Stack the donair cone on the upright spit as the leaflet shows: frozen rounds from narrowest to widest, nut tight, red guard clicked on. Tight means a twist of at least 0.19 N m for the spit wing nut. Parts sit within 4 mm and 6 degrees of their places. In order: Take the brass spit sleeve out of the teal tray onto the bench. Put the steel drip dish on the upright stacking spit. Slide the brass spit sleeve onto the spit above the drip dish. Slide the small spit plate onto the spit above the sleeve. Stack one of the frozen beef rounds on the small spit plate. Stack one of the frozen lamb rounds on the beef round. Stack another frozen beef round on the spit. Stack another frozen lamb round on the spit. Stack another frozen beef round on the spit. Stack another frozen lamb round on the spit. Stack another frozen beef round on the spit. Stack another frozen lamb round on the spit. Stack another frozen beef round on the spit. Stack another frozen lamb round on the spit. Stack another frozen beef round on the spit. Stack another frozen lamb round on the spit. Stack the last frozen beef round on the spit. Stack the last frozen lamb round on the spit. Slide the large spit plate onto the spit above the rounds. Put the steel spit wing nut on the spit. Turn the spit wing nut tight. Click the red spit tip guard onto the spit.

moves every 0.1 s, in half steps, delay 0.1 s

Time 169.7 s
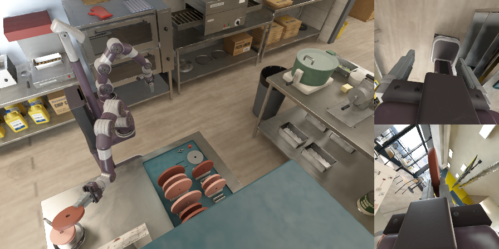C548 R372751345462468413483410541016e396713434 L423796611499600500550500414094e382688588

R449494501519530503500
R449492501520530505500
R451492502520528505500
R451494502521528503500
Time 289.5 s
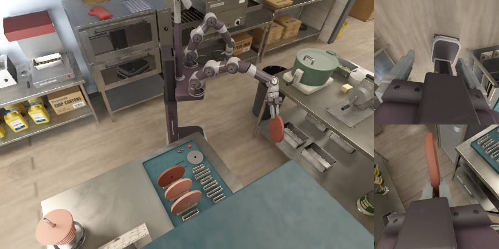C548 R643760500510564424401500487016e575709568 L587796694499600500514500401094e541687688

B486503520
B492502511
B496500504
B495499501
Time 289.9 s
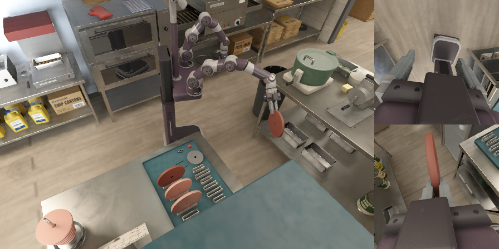C548 R644761506513564425401500483016e574709571 L580796698499600500518500402094e535687690

B490497502
B484495504
B478493506
B471491507
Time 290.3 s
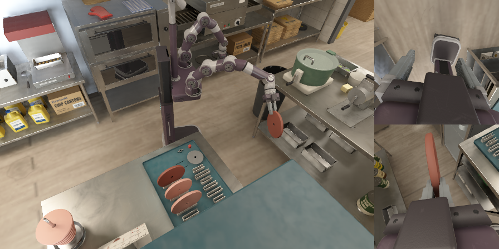C548 R641761505513564425402500482016e570708570 L575796696499600500519500402094e530687688

R496496501498500499500 B465489508
B461488509
B456486511
B451485512
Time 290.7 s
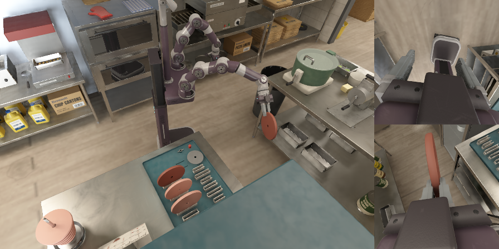C548 R627761500516564425402500479016e554708563 L556796690499600500522500402094e510687680

B446484513
B443482514
B440481515
B437480515
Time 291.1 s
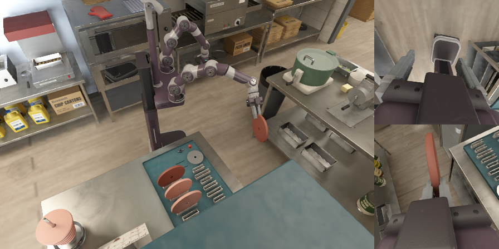C548 R610761494519564426403500475016e534708553 L531796680499600500526500404094e485687668

B434479516
B433479516
B432479517
B431478517
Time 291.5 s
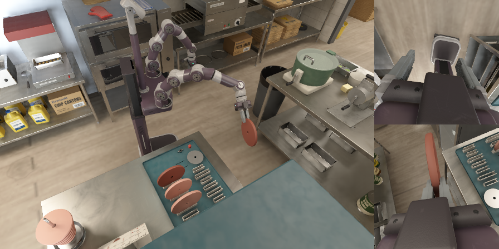C548 R592761486522564427404500471016e517708544 L505796669499600500530500405094e464687657

B430478517
B431478517
B433479516
B434479516
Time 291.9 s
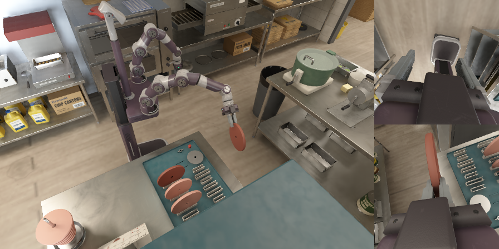C548 R572761476526564428406500466016e493709530 L475796654499600500535500406094e435687640

B436480516
B439481515
B442482514
B445483513
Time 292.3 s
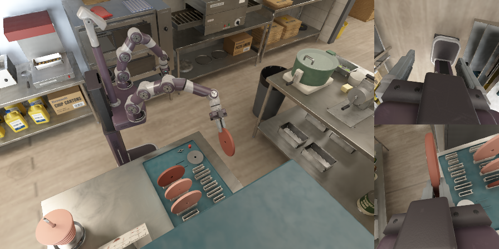C548 R551761465530564430408500461016e468709513 L446796638499600500540500408094e403687620

B450484512
B454486511
B459487510
B464489509
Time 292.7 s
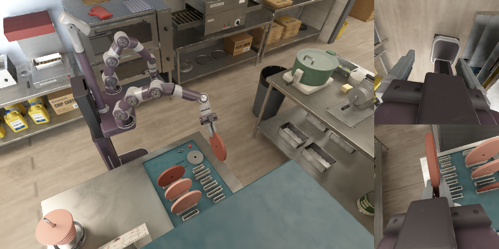C548 R538761457532564431409500458016e453709502 L427796626499600500543500410094e385687607

B470491508
B476493506
B482494504
B487496503
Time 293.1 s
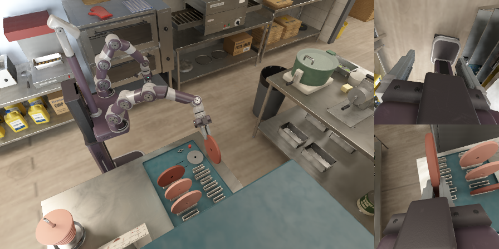C548 R532761453534564431410500456016e447709497 L417796620499600500545500411094e376687601

B493498502
hold
hold
hold
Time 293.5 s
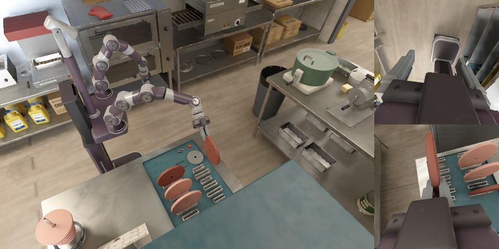C548 R531761453534564431410500456016e444709495 L415796619499600500545500411094e373687598

hold
hold
R470492473493502504500
R446492444487504512500
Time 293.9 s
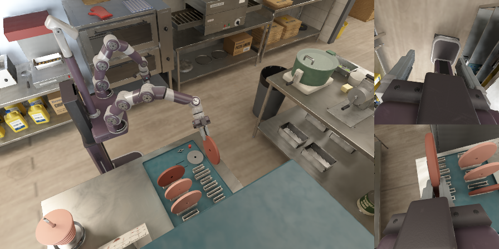C548 R530761452533564431410500456016e444708495 L415796618499600500545500411094e373687598

R432490427483506515500
R426488420484506517500
R421488419484506517500
R421488419482508517500
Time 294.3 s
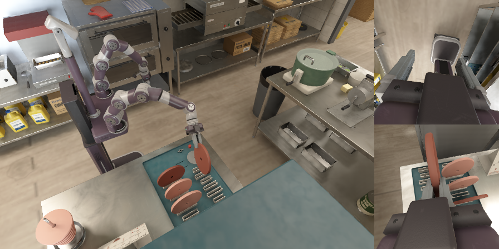C548 R514760433523558422410483461016e437703489 L415796618499600500545500411094e373687598

R418488422482508519500
R417488424485508520500
R415490425487510520500
R413488427487512520500
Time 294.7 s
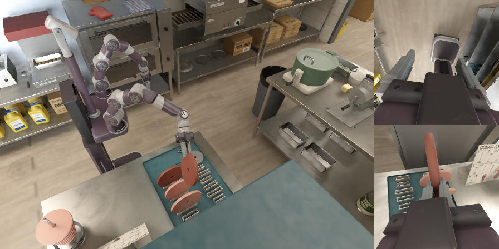C548 R497758415510552415412465469016e432700483 L415796619499600500545500411094e373687598

R410488430487510520500
R408488433487510520500
R407488435487512522500
R405488436489514521500
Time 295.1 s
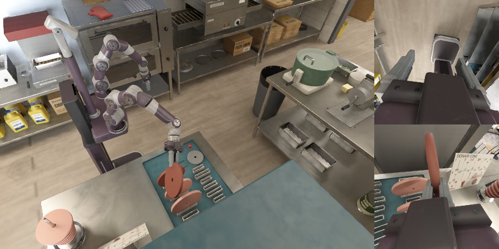C548 R478757400495544411416449479016e426698477 L415796619499600500545500411094e373687598

R405490438489514521500
R404490440489514523500
R403488442491514523500
R401488445493514522500
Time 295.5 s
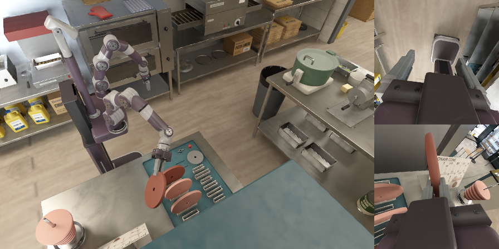C548 R458756386480537409424435490016e422697471 L415796618499600500545500411094e373687598

R398488448493514522500
R396488450493514522500
R397488452494516524500
R397488454496516524500
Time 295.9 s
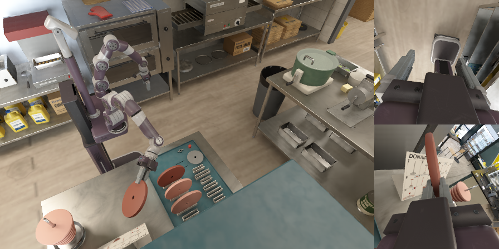C548 R436754374465530411436423500016e417698464 L415796619499600500545500411094e373687598

R396490457498516523500
R394490459498516523500
R394490463498516525500
R394490465500518525500
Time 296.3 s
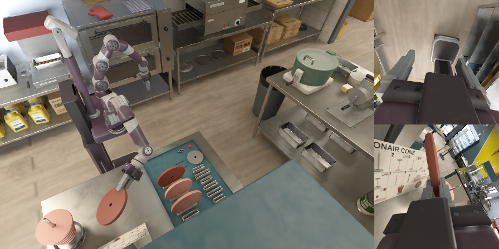C548 R414753364451522416451413506016e411699457 L415796618499600500545500411094e373687598

R393488468500518525500
R393488468502516524500
R391488470502516524500
R392488474504518524500
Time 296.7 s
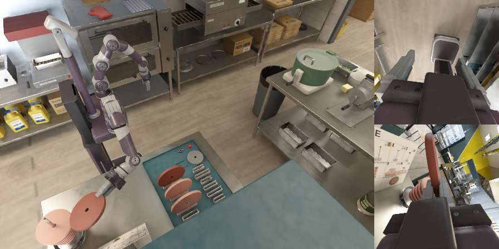C548 R391752356438514423468406508016e405701450 L415796618499600500545500411094e373687598

R391490478504518524500
R392490480506516523500
R392490480506516523500
R392488482506516523500
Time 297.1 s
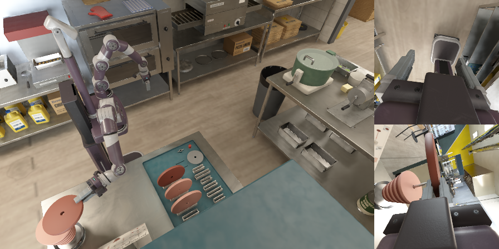C548 R370750351428508431483402506016e399704445 L415796618499600500545500411094e373687598

R393494486508516523500
R402500488507514521500
R436520494503510514500
R471540501
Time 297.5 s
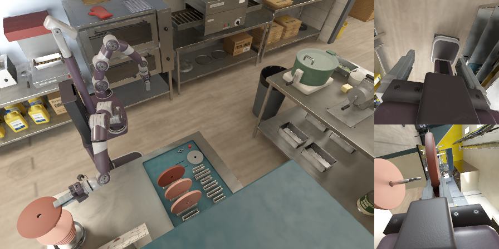C548 R348752347420501440498400500016e389710436 L415796618499600500545500411094e373687598

R495530503499500504500
hold
hold
R497494505
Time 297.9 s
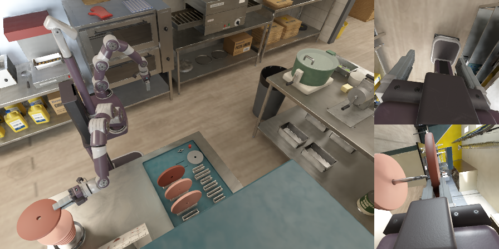C548 R347756347420501440499400500016e389713435 L415796618499600500545500411094e373687598

R497496505
R497508511
R496520517
R496526517e500520498 Le500498500
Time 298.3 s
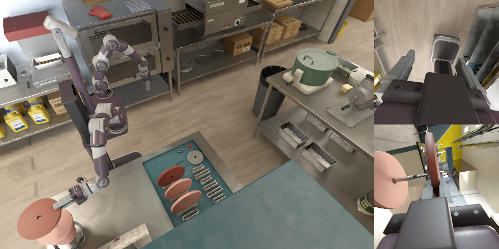C548 R346759349420500440499400500016e389714435 L415796618499600500545500411094e373687598

R495530514499502502500
R498532509
R499536504499500502500
R501538504
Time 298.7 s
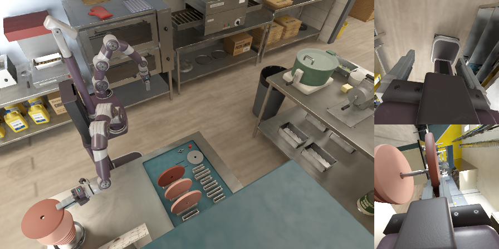C548 R346767351419500441500400500016e389719433 L415796618499600500545500411094e373687598

R499538504500498500500
R499536504501500498500
R499534504501500498500
R501536504
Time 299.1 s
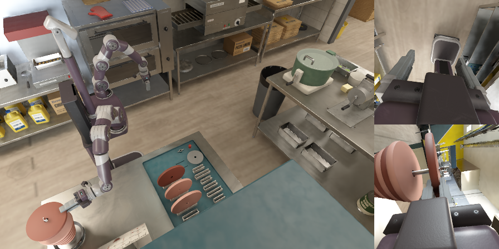C548 R346775350420502440498400499016e389723431 L415796618499600500545500411094e373687598

R499538504502502500500
R499538504501502498500
R498534507
R500520506500500500500
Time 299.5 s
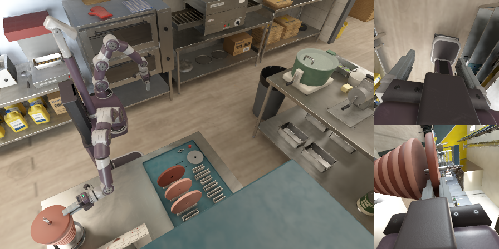C548 R346785350420505440496400497016e389729428 L415796618499600500545500411094e373687598

hold
hold
hold
R499496504500502500510
R499496504500502500506
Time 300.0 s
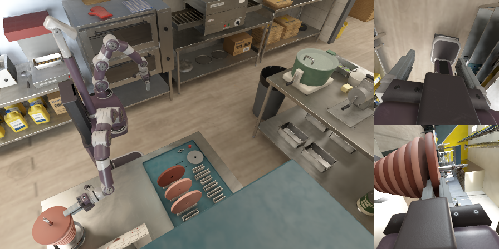C548 R346786350421506440495400496016e389730428 L415796618499600500545500411094e373687598

hold
hold
R511496512
R529496526
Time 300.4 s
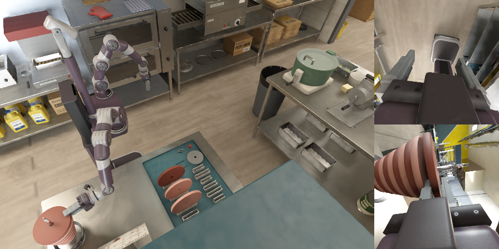C548 R346786351420506440495400496022e390729428 L415796618499600500545500411094e374687598

R549488539498500500508
R564470548
R564468541494494500500
R554480519484482496500
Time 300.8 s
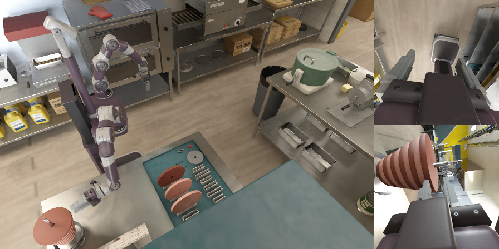C548 R357783359421505439495400498030e397723433 L415796618499600500545500411094e373687598

R544492501478476493500
R536498495475474492500
R533500493475472492500
R534500495475470492500
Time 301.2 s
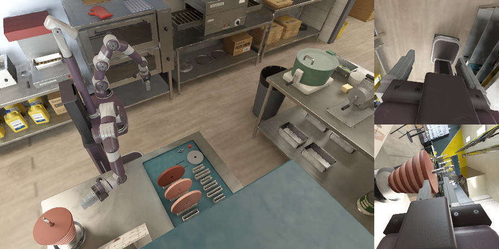C548 R367781359433498426489401513030e398724435 L415796618499600500545500411094e374687598

R534500497475470492500
R534500497477470491500
R534500497477470491500
R534500497479470491500
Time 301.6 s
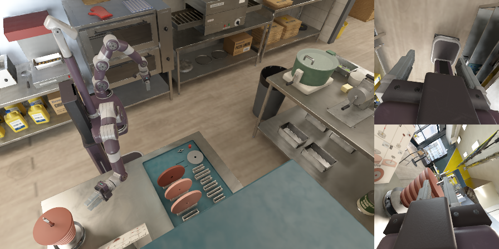C548 R374781358448488416480405526030e398727435 L415796619499600500545500411094e373687598

R537502499481468490500
R537500501481468490500
R537500501481468490500
R537500501483466490500
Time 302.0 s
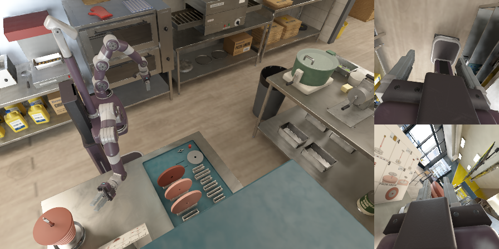C548 R382782358467477408467412534030e396732434 L415796618499600500545500411094e374687598

R538502503485466489500
R540502504485466489500
R540502504487464489500
R541502506489464490500
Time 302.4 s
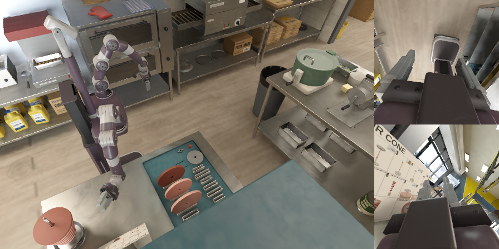C548 R392782358491467406449420533030e393738433 L415796618499600500545500411094e374687598

R541502506492464492500
R541502506494464491500
R541502508494462493500
R542504510496462493500
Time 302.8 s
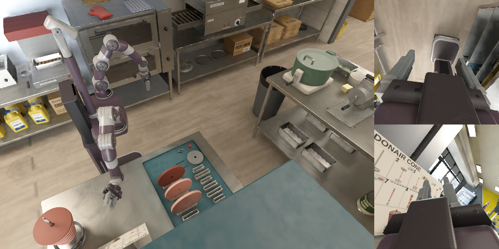C548 R402783359513461409436426522030e391742432 L415796618499600500545500411094e373687598

R542502510499462494500
R542504510501462496500
R542504512503462497500
R542504512506462499500
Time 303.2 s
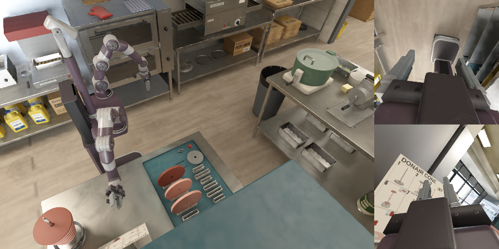C548 R410784360534459415430429506030e388744431 L415796618499600500545500411094e373687598

R536504511506466499500
R532504510506470500500
R532504512509470502500
R536506513511468501500
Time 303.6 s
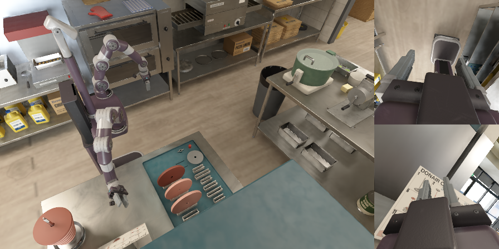C548 R419786362554462425430431485030e386744430 L415796618499600500545500411094e373687598

R539506515511466503500
R539506515514464505500
R537508517517466508500
R537508517517466510500
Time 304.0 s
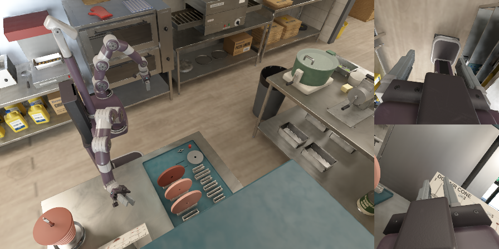C548 R428788366574471439439432458030e384742429 L415796618499600500545500411094e373687598

R536508518519466510500
R536508518519468512500
R534508518520470513500
R534508518518470514500
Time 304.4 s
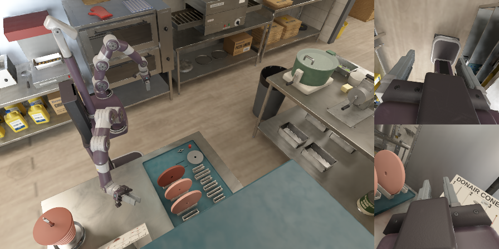C548 R436790369587483454454436439030e384740428 L415796618499600500545500411094e373687598

R532508521519472516500
R532508521521472517500
R530508521521472519500
R528510522521474519500
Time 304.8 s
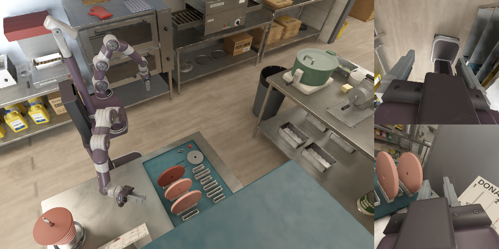C548 R444792373597501475480444420030e386736427 L415796618499600500545500411094e373687598

R528510522520476522500
R526510522520476522500
R526508522519478524500
R526508522519478524500
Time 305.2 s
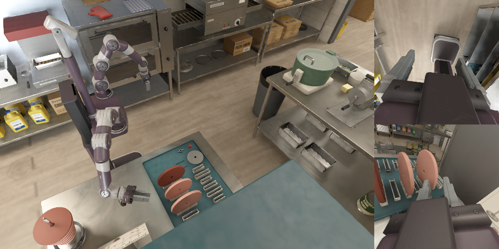C548 R450795378598519494503456410030e389733427 L415796618499600500545500411094e373687598

R524508523517478527500
R522510523516480529500
R522510523516480529500
R522508523516480529500
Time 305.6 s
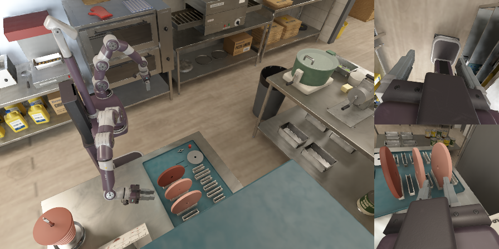C548 R456797382593536511523469408030e393731426 L415796618499600500545500411094e373687598

R520508522514482529500
R521508524512484532500
R521508524512484532500
R521510524512482530500
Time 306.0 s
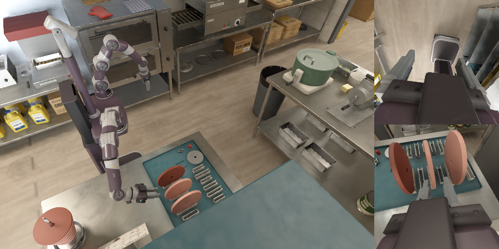C548 R461800387578555529542489410030e402732426 L415796618499600500545500411094e373687598

R525518525508486525500
R536528526503494514500
R530526521501498504500
R513512511
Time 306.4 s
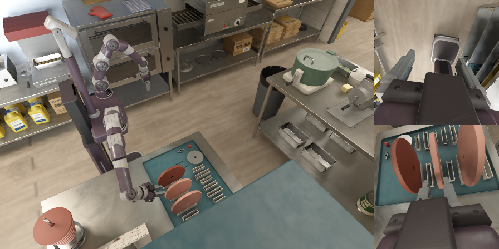C548 R468805392566564539550501413030e409736426 L415796618499600500545500411094e373687598

R501500504
R497498503500500500500
hold
R507504502
